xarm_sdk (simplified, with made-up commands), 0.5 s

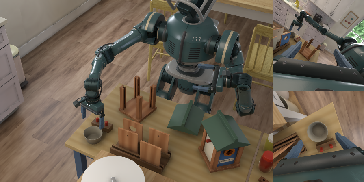R 632 -253 116, 14 2 -99, -22 -97 -5, 110. L 337 153 337, 11 -98 -14, -92 -16 35, 110. Base. Camera 1596 464 1304, -69 -34 -64, -46 89 1
right.set_servo_cartesian([631.5, -253.1, 116.3, -177.3, -7.5, -13.1])
right.set_gripper_position(850)
left.set_servo_cartesian([337.1, 153.5, 336.5, 111.5, -68.0, -13.4])
left.set_gripper_position(850)
base.move(0.0, 0.0, 0.0)

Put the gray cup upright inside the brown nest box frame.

right.set_servo_cartesian([648.5, -249.6, 97.8, -179.7, -4.3, -14.4])
left.set_servo_cartesian([337.0, 153.5, 336.6, 111.4, -68.0, -13.4])
base.move(-0.2, 0.1, 0.0)
